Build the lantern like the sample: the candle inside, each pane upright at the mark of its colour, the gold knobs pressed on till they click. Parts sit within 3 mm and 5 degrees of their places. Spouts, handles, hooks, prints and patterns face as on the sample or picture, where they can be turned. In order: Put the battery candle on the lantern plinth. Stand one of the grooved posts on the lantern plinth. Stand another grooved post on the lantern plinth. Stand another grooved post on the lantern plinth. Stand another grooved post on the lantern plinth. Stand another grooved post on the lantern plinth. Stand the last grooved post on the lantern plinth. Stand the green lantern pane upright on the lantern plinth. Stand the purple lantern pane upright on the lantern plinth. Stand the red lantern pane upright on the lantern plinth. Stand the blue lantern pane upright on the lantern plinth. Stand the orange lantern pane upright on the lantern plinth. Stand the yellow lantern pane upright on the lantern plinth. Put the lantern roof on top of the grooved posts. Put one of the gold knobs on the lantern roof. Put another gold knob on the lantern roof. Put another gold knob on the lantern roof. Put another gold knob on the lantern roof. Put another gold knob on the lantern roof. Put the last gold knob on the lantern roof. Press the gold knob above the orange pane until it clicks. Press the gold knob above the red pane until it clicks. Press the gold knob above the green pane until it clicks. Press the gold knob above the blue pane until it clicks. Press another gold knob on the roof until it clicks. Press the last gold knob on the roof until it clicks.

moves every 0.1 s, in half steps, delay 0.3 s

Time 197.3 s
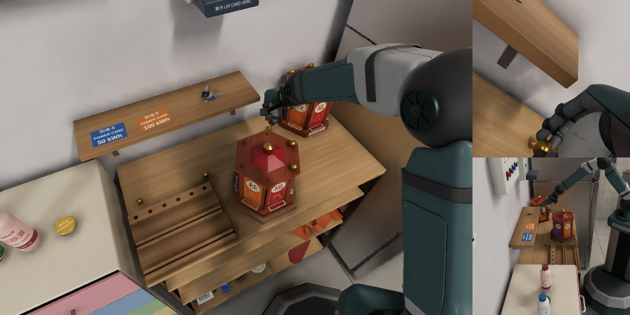C553 R526642394500600501475499597010t515533624i524557625m506557625e555541298

R445454431497486500500
R431472430497482500500
R423494433500480500500
R424508437500480500500
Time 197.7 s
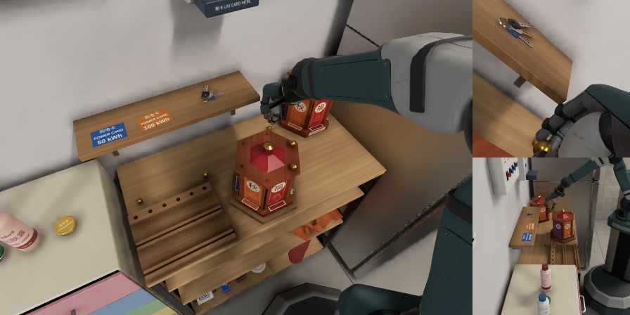C553 R522627380500600501470499595009t515533624i524557625m506557625e557532281

R439516450499486501500
R457516466499490501500
R476510481
R489504491
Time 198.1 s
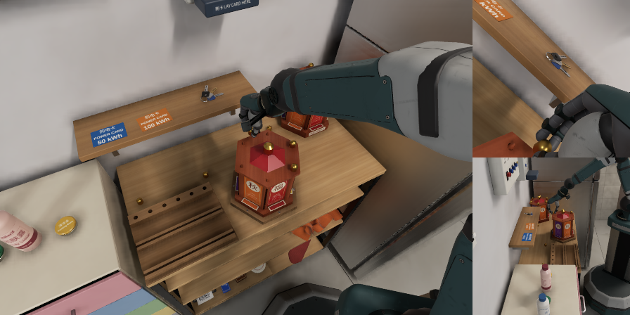C553 R508626366500600501457500590009t515533624i524557625m506557625e556529273

hold
hold
hold
R500504500
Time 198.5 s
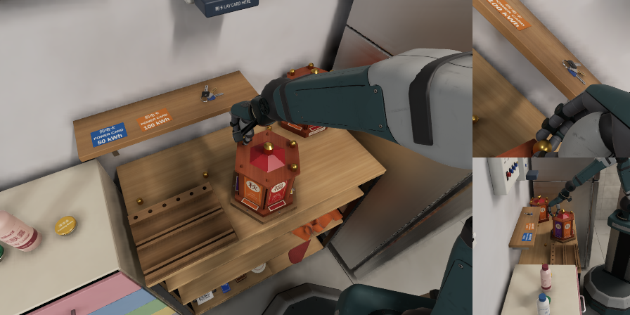C553 R504628363500600500454500589009t515533624i524557625m506557625e555529272

R500508500500498500500
R500512500
R500512500
R500512500
R501508501501500501500
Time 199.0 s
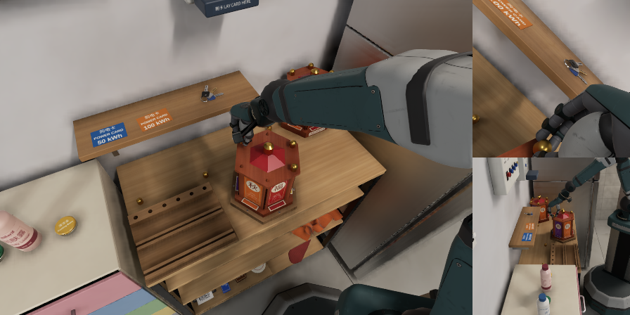C553 R504629363500600500454500589009t515533624i524557625m506557625e554529273

hold
R500500500500500500500
hold
Rt501511496i498495498m500494497
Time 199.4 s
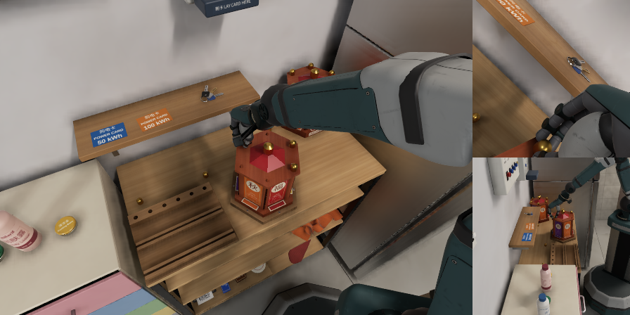C553 R504631363500600501454499589009t515533624i524557625m506557625e554529274

Rt500504499i499498499m500498499
Rt500499500i500501500m500501500
Rt500497500i501503500m500503500
Rt500496500i501505500m500505500
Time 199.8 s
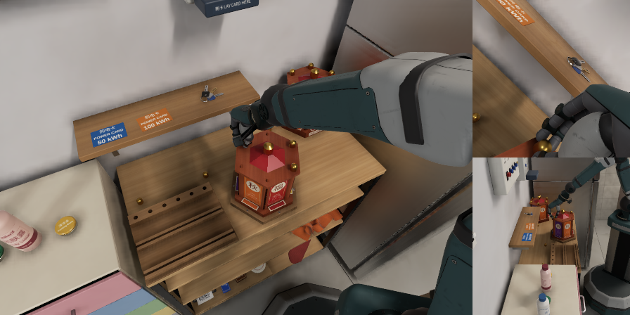C553 R504631363500600501454499589010t515532624i524557625m507557625e554529274

Rt500494500i500509500m500510500
Rt500497500i499507500m500507500
hold
hold
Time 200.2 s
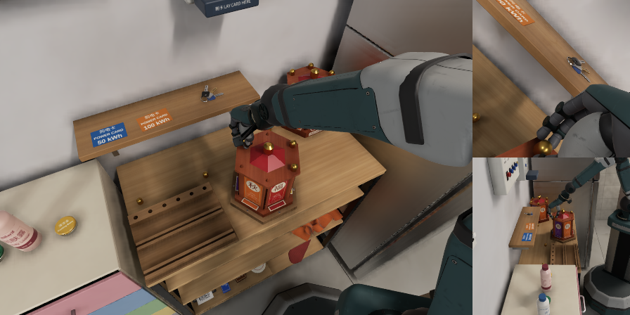C553 R504631363500600501454499589018t515528624i525562625m507562625e554529274

hold
R500498500
R500482500
R499466499
R489464497500498500500
R475476496499494499500
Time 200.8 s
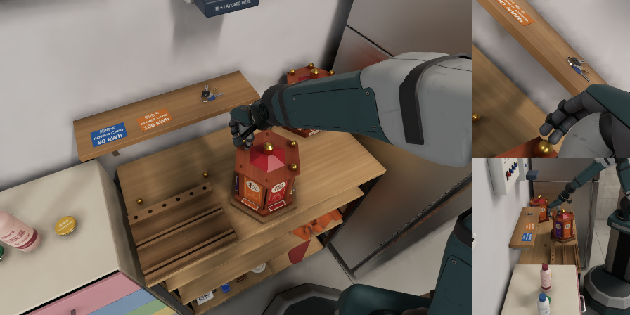C553 R504631363500600501454499589026t515526624i524567625m507567625e554529274

R455494496499490499500
R439508494496488498500
R441530496496490498500
R448552500494492497500
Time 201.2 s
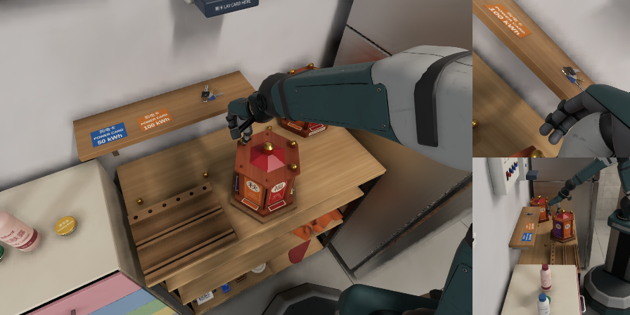C553 R501625363500600500452500588026t515526624i524567625m507567625e555529272

R456576506494494497500
R462596509493496496500
R463604510493496496500
R461604512493494496500
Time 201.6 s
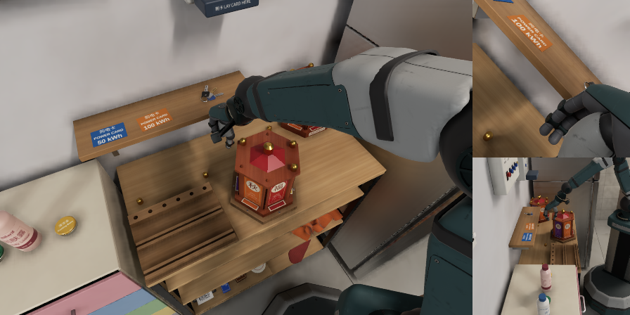C553 R490631362502600497446503584026t515526624i524567625m507567625e549532278

R457600510493494496500
R455592507494494497500
R460574505496496498500
R472552502499496499500
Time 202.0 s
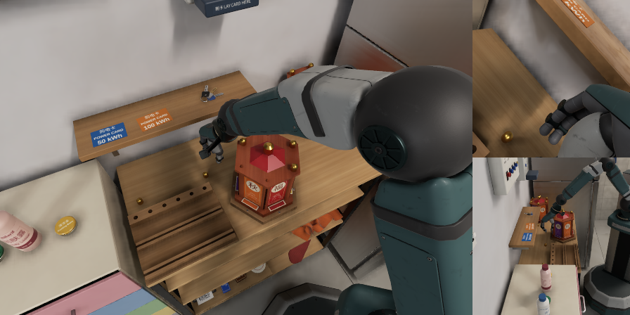C553 R482651364506600492443510582026t515526624i524567625m507567625e538541290

R486528500
hold
hold
R500498500
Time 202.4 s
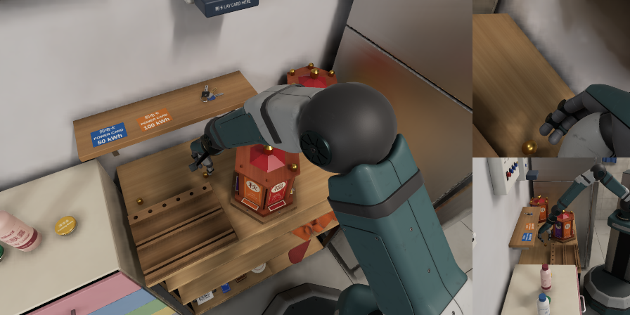C553 R475667366509599489441514579026t515526624i524567625m507567625e530552298

R499500501
R500512503
R498526504
R498534504
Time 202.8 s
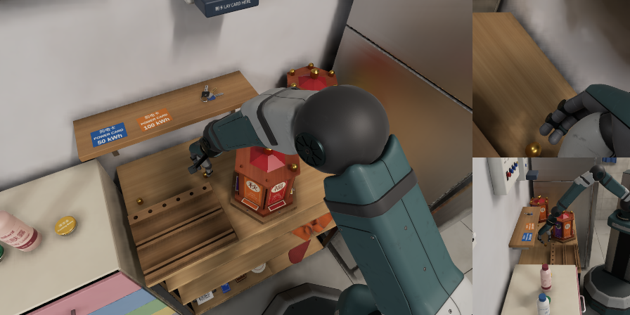C553 R474668365508599489440514579026t515526624i524567625m507567625e529552299

R500532503
R500518500
R500506500
R500500500
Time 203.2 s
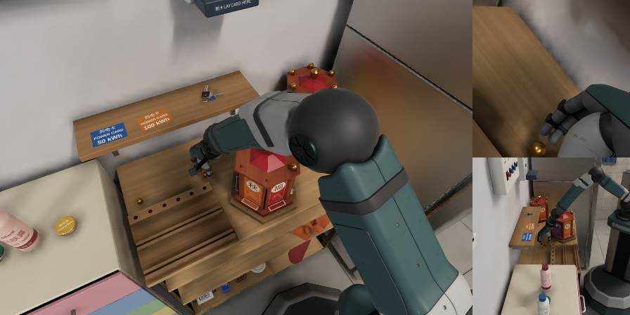C553 R474673366509599489440514579026t515526624i524567625m507567625e528555301

hold
Rt500504500i500496500m500495500
hold
Ri500496500m500495500
Rt500503500i500496500m500495500
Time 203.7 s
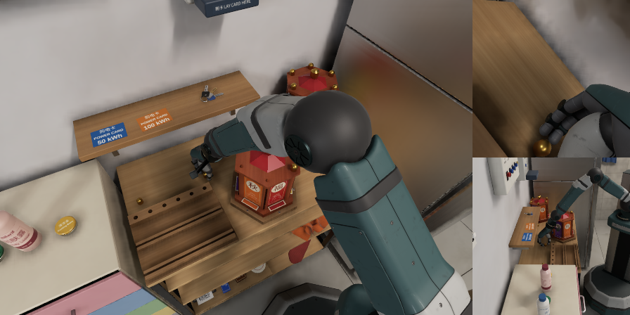C553 R474675366508599489440514579026t515526624i524567625m507567625e527556302

Rt500503500i500496500m500495500
Rt500503500i500496500m500495500
Rt500499500i500496500m500499500
Ri500495500
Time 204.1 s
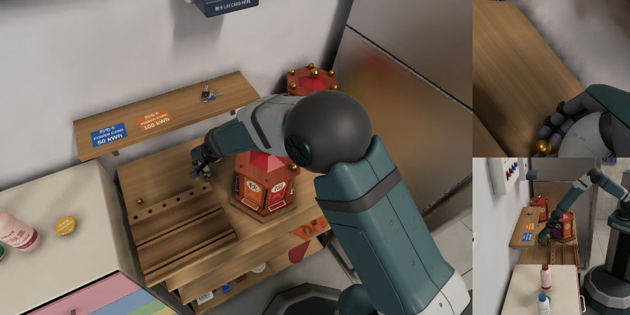C553 R474675366508599489440514579015t515531624i524562625m507560625e527556302

Rt501506499i500499500m500497499
Rt501512497i499498498m499494497
Rt501509498i499500499m499496498
Rt501508498i499497499
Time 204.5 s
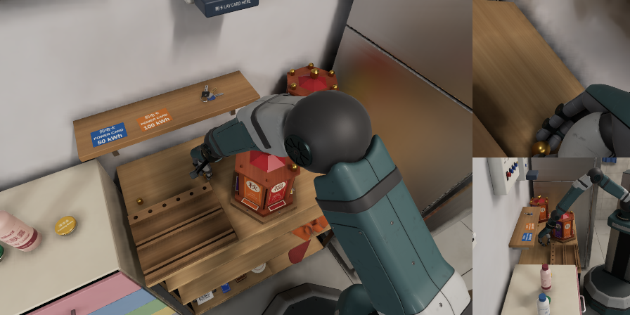C553 R474675366508599489440514579014t515529624i524558626m507558626e527556302

Rt501509498i499496499m500495498
Ri499495498
Rt500510497i499494498m500494498
R500498500
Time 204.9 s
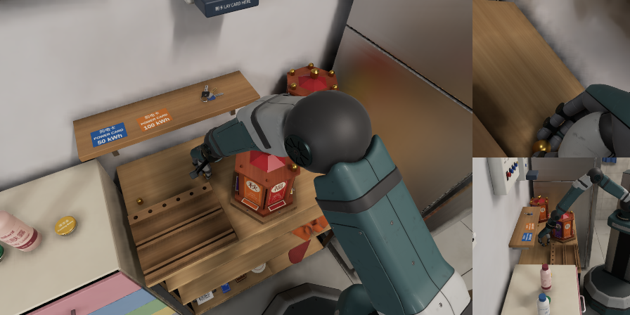C553 R474675366508599489440514579011t516532624i524559625m506557625e527556302

R503478497i499495499
R506452495
R516424488500502500500
R527408480
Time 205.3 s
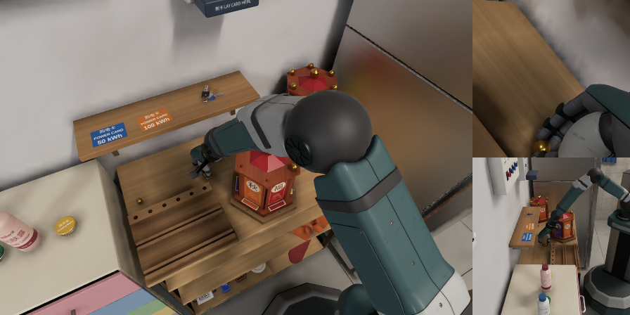C553 R474675366509599489440514579010t515532624i524559625m506557625e527556302

R535400476500504500500t500511497
R539400474t500512497i499494498m500493497
R539400474t500514496i499493498
R542400471499504499500i499493497m499492496
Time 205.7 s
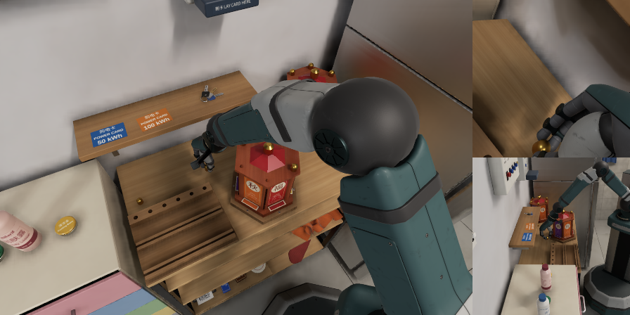C553 R478658363508599489441513580010t515533624i523559626m506557626e532547295

R548406466t501514495
R553416460499504499500
R558438456499506499500
R561464454499506499500
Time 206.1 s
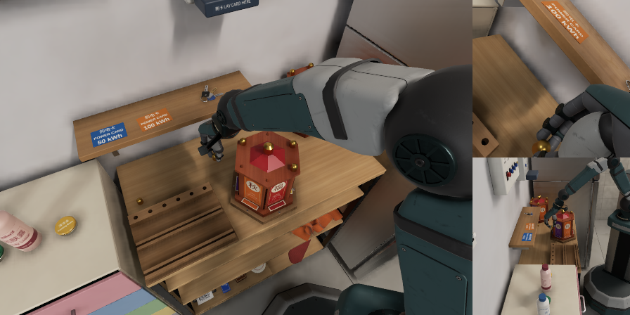C553 R486638357507599489443513581010t515533624i524558625m506557625e543535283

R554488458499504499500
R541502467499504499500
R525506482
hold
